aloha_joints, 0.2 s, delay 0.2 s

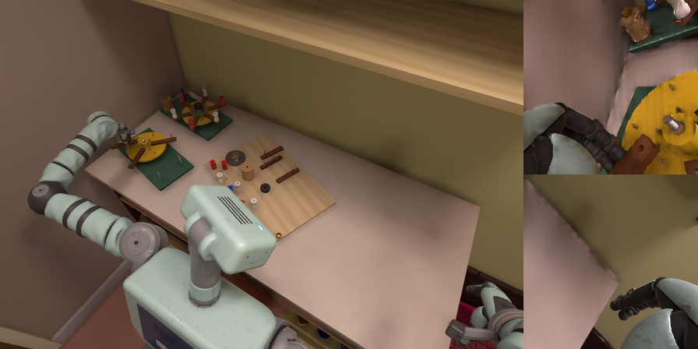R joints -66 89 133 104 155 -123 59, 325 -456 332, 0 0 -100, 100 0 0, 81, tips 13 -10 103, 18 89 104, 3 90 105. L joints 125 129 -110 91 97 -72 59, 420 687 89, 0 -1 -100, -67 -74 1, 13, tips 13 -27 104, 20 -52 105, 5 -52 105. Torso joints 112. Base. Camera 25 -220 919, 51 35 -79, 53 -84 -3
[2.190, 2.254, -1.922, 1.589, 1.694, -1.249, 1.028, 0.16, 0.013, -0.027, 0.104, 0.020, -0.052, 0.105, 0.005, -0.052, 0.105, -1.152, 1.547, 2.324, 1.809, 2.711, -2.148, 1.022, 1.00, 0.013, -0.010, 0.103, 0.018, 0.089, 0.104, 0.003, 0.090, 0.105, 0.112, 0.000, 0.000, 0.000]

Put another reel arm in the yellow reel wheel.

[2.178, 2.253, -1.945, 1.598, 1.675, -1.210, 1.035, 0.00, 0.013, -0.039, 0.100, 0.019, -0.047, 0.103, 0.005, -0.045, 0.102, -1.152, 1.546, 2.324, 1.809, 2.711, -2.148, 1.022, 1.00, 0.013, -0.010, 0.103, 0.018, 0.089, 0.104, 0.003, 0.090, 0.105, 0.112, 0.000, 0.000, 0.000]
